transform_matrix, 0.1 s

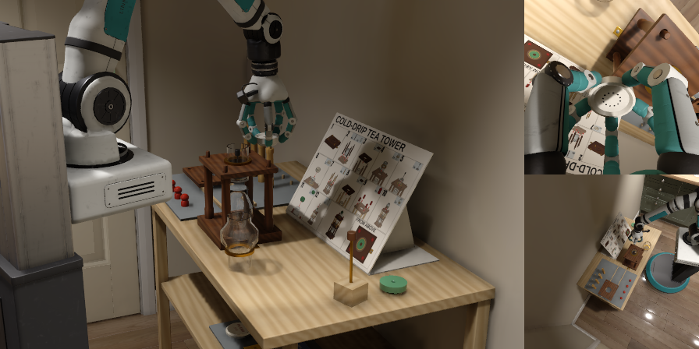R 527 72 269, 5 0 -100, 55 84 3, 51, tips 0 -33 145, 32 -10 145, 20 27 145, -20 27 145, -32 -10 145. Base. Camera -487 -1212 715, 58 75 -31, 79 -61 0
matrix: -0.835 0.548 0.051 0.527 0.548 0.836 0.001 0.072 -0.042 0.029 -0.999 0.269; gripper: 0.051; thumb: 0.000 -0.033 0.145; index: 0.032 -0.010 0.145; middle: 0.020 0.027 0.145; ring: -0.020 0.027 0.145; little: -0.032 -0.010 0.145
base: 0.000 0.000 0.000

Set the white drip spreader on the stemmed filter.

matrix: -0.836 0.547 0.049 0.519 0.547 0.837 0.009 0.124 -0.036 0.034 -0.999 0.272; gripper: 0.036; thumb: 0.000 -0.010 0.134; index: 0.002 0.000 0.128; middle: 0.001 0.002 0.129; ring: -0.002 0.001 0.129; little: 0.000 0.000 0.127
